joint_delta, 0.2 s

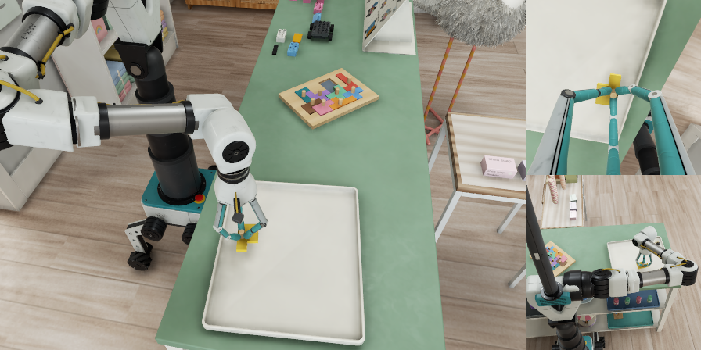R joints 62 89 -80 120 79 -74 -135, 403 -492 891, 0 0 -100, -98 22 0, 8, tips 0 -10 199, 9 5 199, -9 6 199. Torso joints 413. Base. Camera 573 -977 1660, -15 65 -75, 98 19 -3

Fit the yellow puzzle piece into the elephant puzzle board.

R503501504501506493498492t500507498i490494496m510494496 B500500500
